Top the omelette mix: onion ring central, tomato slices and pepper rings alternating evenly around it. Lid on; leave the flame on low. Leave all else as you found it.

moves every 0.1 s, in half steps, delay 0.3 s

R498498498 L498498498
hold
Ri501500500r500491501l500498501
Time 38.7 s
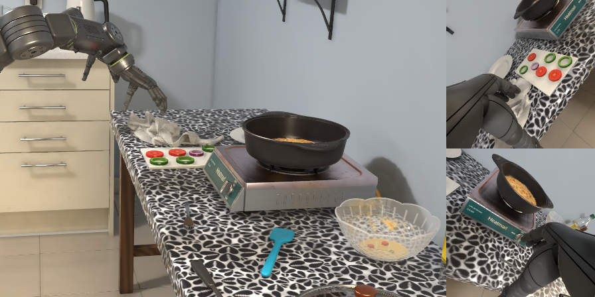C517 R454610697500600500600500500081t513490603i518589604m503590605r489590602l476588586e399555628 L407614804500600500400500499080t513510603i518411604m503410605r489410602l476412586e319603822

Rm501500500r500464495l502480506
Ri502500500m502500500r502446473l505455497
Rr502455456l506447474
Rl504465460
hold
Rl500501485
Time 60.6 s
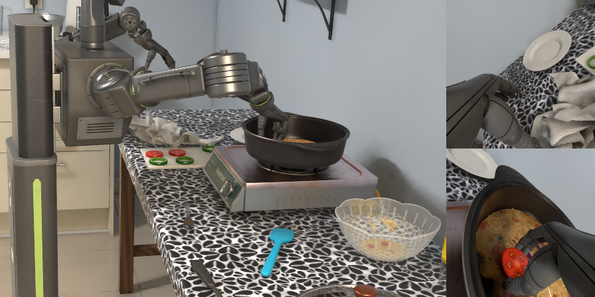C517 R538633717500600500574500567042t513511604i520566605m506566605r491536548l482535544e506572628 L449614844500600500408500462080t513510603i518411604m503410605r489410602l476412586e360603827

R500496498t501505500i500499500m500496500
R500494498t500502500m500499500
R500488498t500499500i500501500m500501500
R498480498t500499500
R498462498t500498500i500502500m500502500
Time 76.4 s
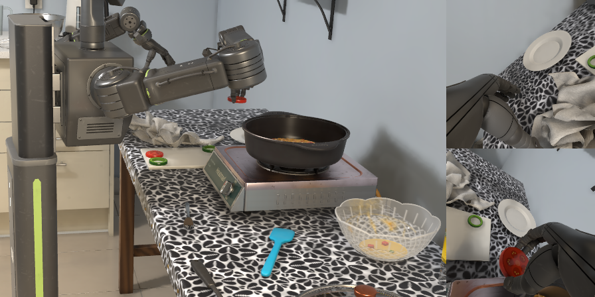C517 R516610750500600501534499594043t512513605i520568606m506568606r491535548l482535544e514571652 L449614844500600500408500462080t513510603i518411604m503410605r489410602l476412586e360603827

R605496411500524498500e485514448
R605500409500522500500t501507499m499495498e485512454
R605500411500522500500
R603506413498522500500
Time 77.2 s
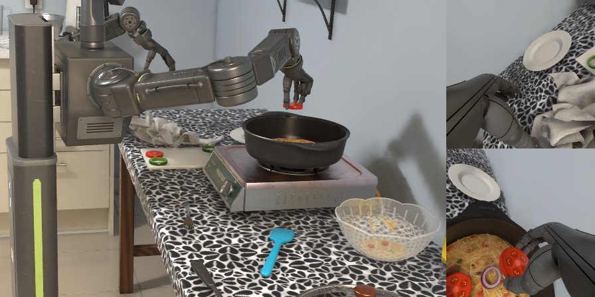C517 R551606720499600501557500582042t512513604i520568606m505568605r491535548l482535543e509576632 L449614844500600500408500462080t513510603i518411604m503410605r489410602l476412586e360602827

R512606488500518498500
R504590494500512498500
R500566496e502516500
R498546498
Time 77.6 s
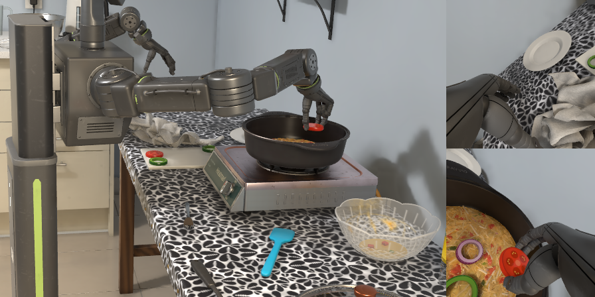C517 R565620709499600500570500571042t512513604i520568606m505568605r491535548l482535543e509582629 L449614844500600500408500462080t513510603i518411604m503410605r489410602l476412586e360602827

R498526498
R498510500
hold
Rt501508499i499497500m500495500
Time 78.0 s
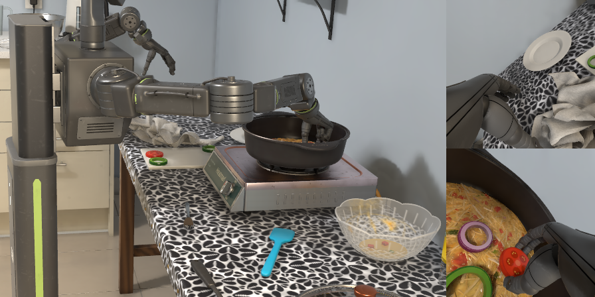C517 R566634708500600500574500567042t512513604i520568606m505568605r491535548l482535543e509586628 L449614844500600500408500462080t513510603i518411604m503410605r489410602l476412586e360603827

hold
hold
R498496498t500502500i500502500m501500500r500500501l500500501
R498494498t500490501i500510500m500509500r500500503l501498503
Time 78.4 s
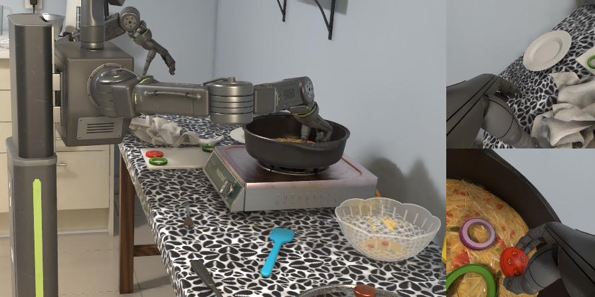C517 R566635708500600500574500567042t512513604i520568606m505568605r491535548l482535543e509587628 L449614844500600500408500462080t513510603i518411604m503410605r489410602l476412586e360603827

R498488498t500483500i500515500m500515500r500497504l501498505
R498480498t500482500i500513500m500515500r500499506l500499503
R498462498t500489499m500509499l500500502
R498442500l500500501
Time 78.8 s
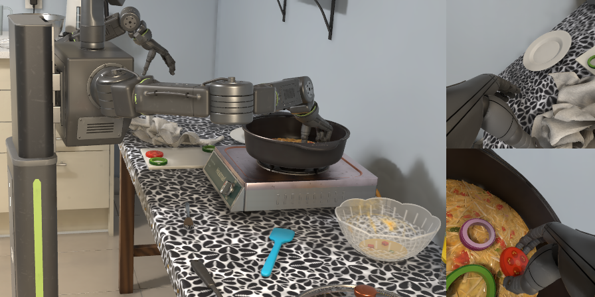C517 R566635708500600500574500568046t513512605i520570606m505570606r491535549l482534544e509586628 L449614844500600500408500462080t513510603i518411604m503410605r489410602l476412586e360603827

R496412502500494500500l500499502
R492392510500488500500l500500501
R478386528500482500500l500500501
R461400553500480500500
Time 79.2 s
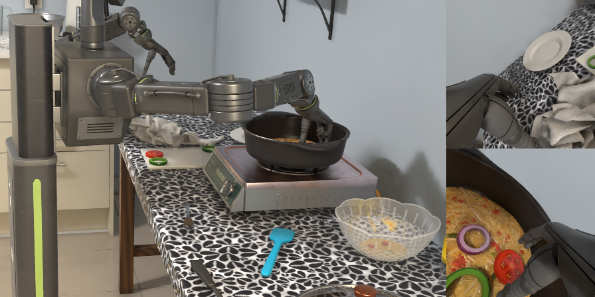C517 R566629708500600500574500567076t513495605i520583606m505584605r491534555l482533548e509585628 L449614844500600500408500462080t513510603i518411604m503410605r489410602l476412586e360603827

R441434577500478500500e513462544
R427466595500480500500
R419488603500482500500
R417496605500482500500
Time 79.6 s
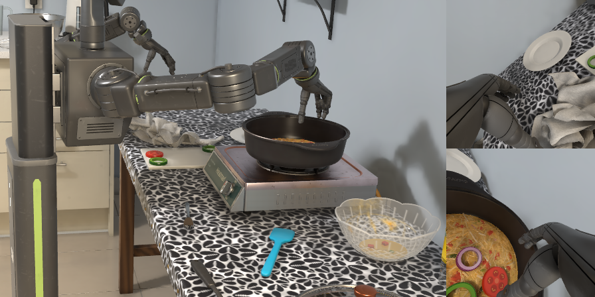C517 R563610712500600500567500574076t513495604i520583606m505584605r491534555l482533549e509579631 L449614843500600500408500462080t513510603i518411604m503410605r489410602l476412586e360603827

R417498607500482500500
R417500607502480502500
R417500607502482502500e511480582
R417502605502482500500
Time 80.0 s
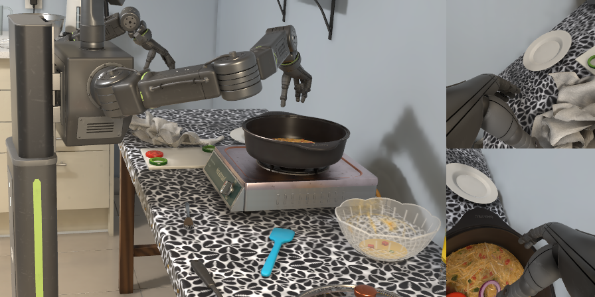C517 R550606730500600499558500581076t513495604i520583606m505584605r491534555l482533549e512574641 L449614844500600500408500462080t513510603i518411604m503410605r489410602l476412586e360603827

R419508605500482500500
R419516605502480500500
R421528603502480500500
R423540599502480500500
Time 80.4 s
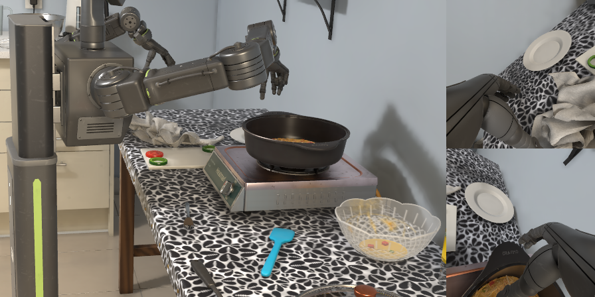C517 R535606750500600500549500587076t513495604i520583606m505584605r491534555l482533549e515570655 L449614844500600500408500462080t513510603i518411604m503410605r489410602l476412586e360603827

R425554593502480500500
R429566589502480500500e491522590
R435578583502480500500e489532588
R439588577502480500500
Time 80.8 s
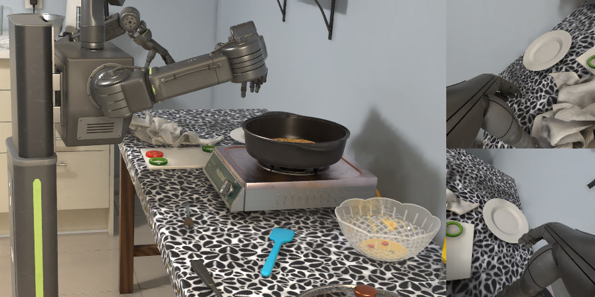C517 R522611769500600500538500593076t513495604i520583606m505584605r491534555l482533549e515571672 L449614844500600500408500462080t513510603i518411604m503410605r489410602l476412586e360603827

R445598571502480500500
R449604565502482500500
R453608563502482500500
R453608559502482500500
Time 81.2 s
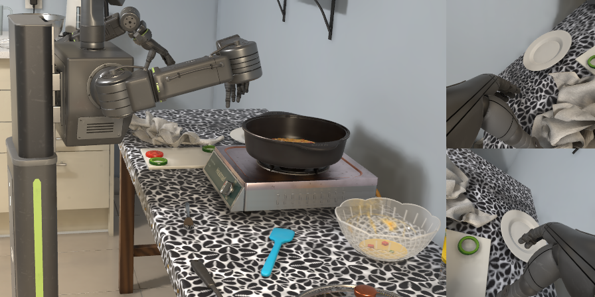C517 R510624785500600500526500597076t513495604i520583606m505584605r491534555l482533549e514576688 L449614844500600500408500462080t513510603i518411604m503410605r489410602l476412586e360603827

R457608555502482500500e473594560 Le498500500
R463604546502486498500e471614550
R476588528e476608528
R490566512500496500500e482580512
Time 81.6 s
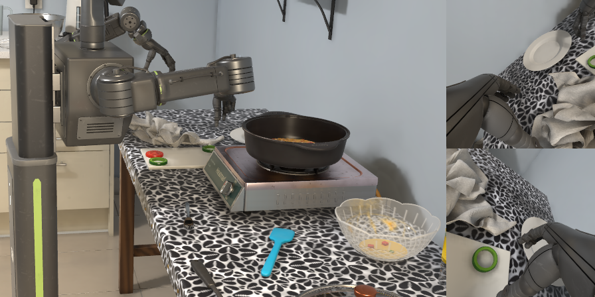C517 R502640796500600500516500599076t513495604i520583606m505584605r491534555l482533549e511587701 L449614844500600500408500462080t513510603i518411604m503410605r489410602l476412586e360603827

R498538500e490548504
R500516498
hold
hold
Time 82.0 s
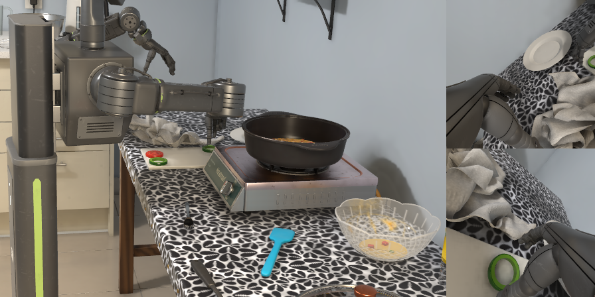C517 R496659804500600500508500600076t513495604i520583606m505584605r491534555l482533549e507604707 L449614844500600500408500462080t513510603i518411604m503410605r489410602l476412586e360602827

hold
R500514494502500498500t500503500i500499499m500496500
R502526490t500509500i500493499m500491500
R500526490t500512500i500489499m500487500
Rt500512500i500488500m500487500
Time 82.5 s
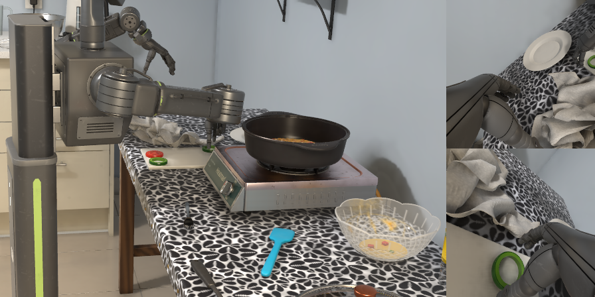C517 R496661805499600500507500600076t513495604i520583606m505584605r491534555l482533549e506607708 L449614844500600500408500462080t513510603i518411604m503410605r489410602l476412586e360602827

Rt500512500i500487500m500488500
R500500498t500513500i500487500m500488500
Rt500501500i500491500m500497500
Rt500505500i499500500m500499500
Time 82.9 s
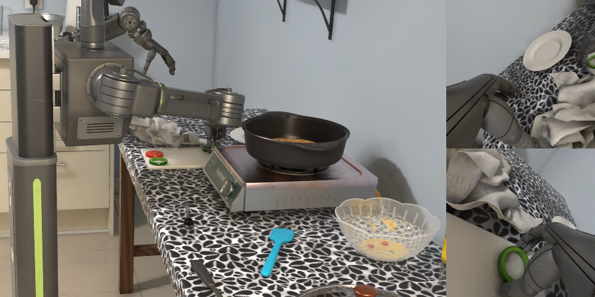C517 R496665804500600501507499600055t513505604i520573605m505572605r491534555l482533549e506609707 L449614844500600500408500462080t513510603i518411604m503410605r489410602l476412586e360602827

R500494498t501509500i499500500r500500497l501500498
R500486496t501511500
R498468498i500497500m500497500
R498450498m500495499r500500498l501500498
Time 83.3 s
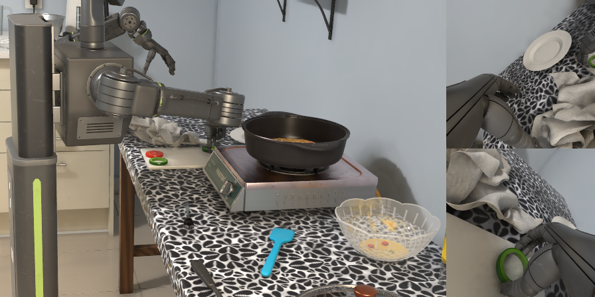C517 R496665804500600501507499600048t512505605i520566605m505566605r491534555l482533549e506609707 L449614844500600500408500462080t513510603i518411604m503410605r489410602l476412586e360602827

R498436498
R498432496
R500450496t500507499i500496499m500496499r500500498l500500498
R500474498
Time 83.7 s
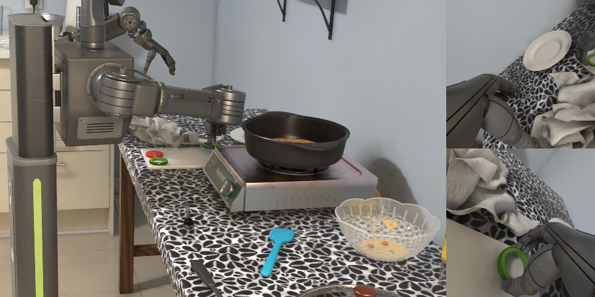C517 R496660804500600501507499600047t513509605i520569606m505568606r492534553l482533547e507607706 L449614844500600500408500462080t513510603i518411604m503410605r489410602l476412586e360602827

hold
Rr500501498l500501499
R498498498
R498496494500502500500
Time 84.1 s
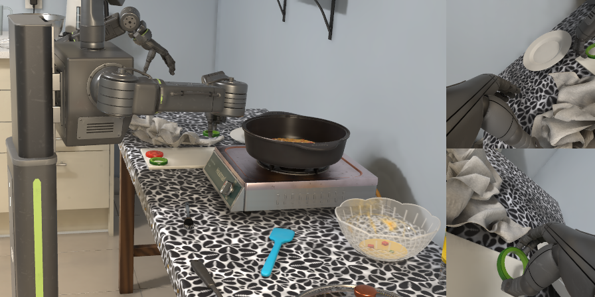C517 R496651803500600500507500600046t513509605i520568605m505567605r492534550l482533545e508602706 L449614844500600500408500462080t513510603i518411604m503410605r489410602l476412586e360602827

R506480484500504500500
R518460470500510500500
R531432452500514500500
R539414437500520500500
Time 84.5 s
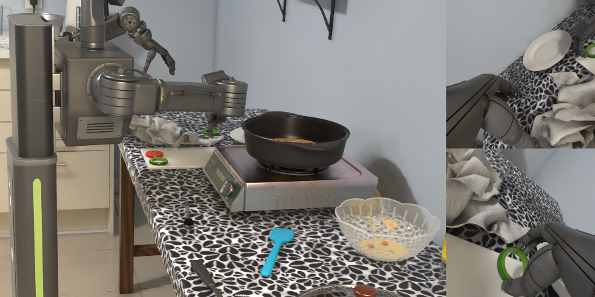C517 R496651803500600500508500600046t513509604i520568605m505567605r492535549l482534544e508602706 L449614844500600500408500462080t513510603i518411604m503410605r489410602l476412586e360602827

R545402427500522500500
R547396425500522500500
R549396421500522500500
R551400419498522500500
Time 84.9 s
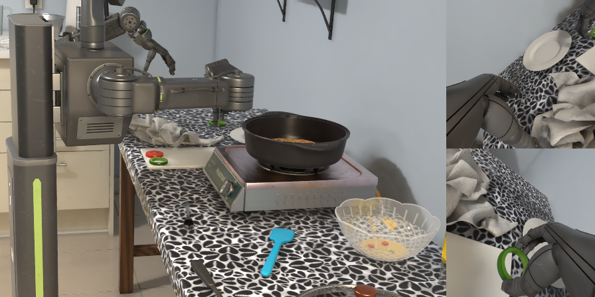C517 R501641797500600501515499599046t513509604i520568605m505567605r492535549l482534544e512596699 L449614844500600500408500462080t513510603i518411604m503410605r489410602l476412586e360602827

R555408413498522500500
R559414407498524500500
R563424401500524500500e507458412
R567436395500526502500e501456406
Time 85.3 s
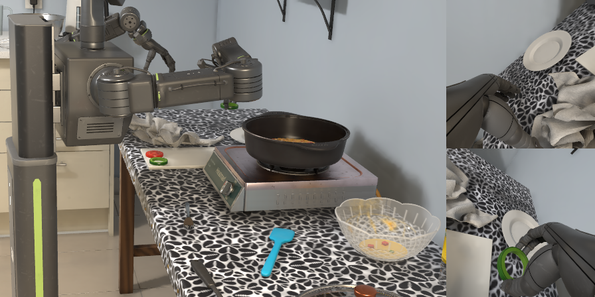C517 R511621781501600501530499595046t513509604i520568605m505567605r492535549l482534544e516586686 L449614844500600500408500462080t513510603i518411604m503410605r489410602l476412586e360602827

R571454391500528502500e497466404
R575470387498528500500
R575484385498526500500
R575498385498526500500
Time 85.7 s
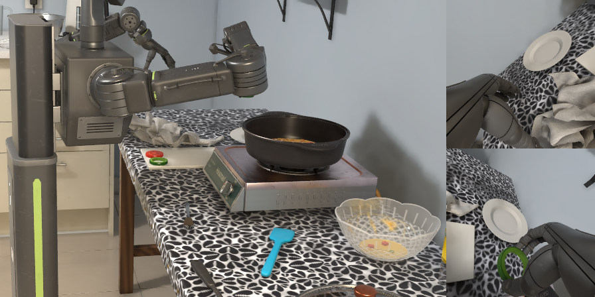C517 R522609764501600501545499590046t513509604i520568605m505567605r492535549l482534544e518578670 L449614844500600500408500462080t513510603i518411604m503410605r489410602l476412586e360602827

R571524393500526500500
R561554407498528500500
R543588435498528500500
R524608462498526500500
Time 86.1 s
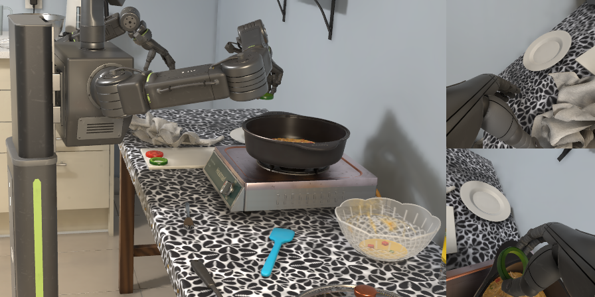C517 R535606744501600501559499581046t513509604i520568605m505567605r492535549l482534544e516577653 L449614844500600500408500462080t513510603i518411604m503410605r489410602l476412586e360602827

R510606482500520500500
R504590490500512500500
R500566494500506500500
R498548496
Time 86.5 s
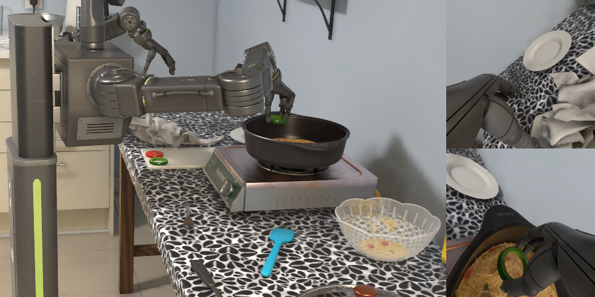C517 R542622733500600500571500570046t513509604i520568605m505567605r492535549l482534544e515584642 L449614844500600500408500462080t513510603i518411604m503410605r489410602l476412586e360602827

R498528498
hold
hold
Rt500509499i499495500m500496499r500501499l500501500
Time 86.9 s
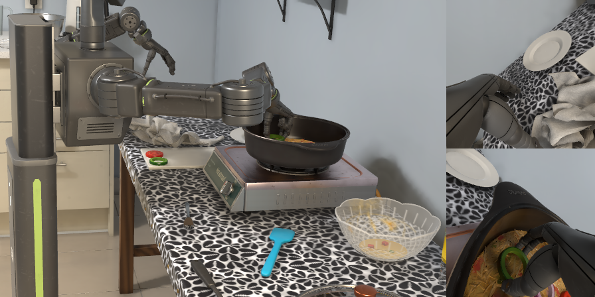C517 R543634733500600500574500567046t513509604i520568605m505567605r492535549l482534544e515590641 L449614844500600500408500462080t513510603i518411604m503410605r489410602l476412586e360602827

hold
Rt500508500i500496500m500496500
R500496498t500503501i500501501m500501501r500500501l500500501
R500492498t500493501i500509501m500511501r500499504e500490502
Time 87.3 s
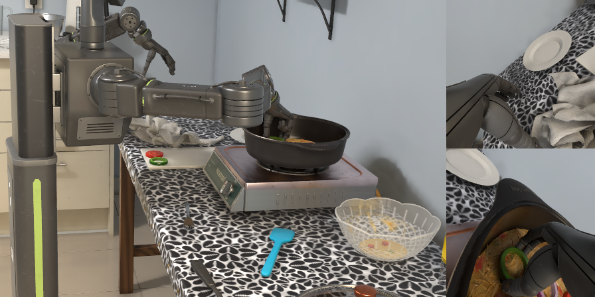C517 R543635733500600500574500567046t513509604i520567605m505567605r492535548l482534544e515590641 L449614844500600500408500462080t513510603i518411604m503410605r489410602l476412586e360602827

R500486498t500486500i500515500m500517500r500498506l500499504
R498480498t500485499i500515499m500516499l500499503
R498462498t500490499m500509499r500499504
R496444498l500500501
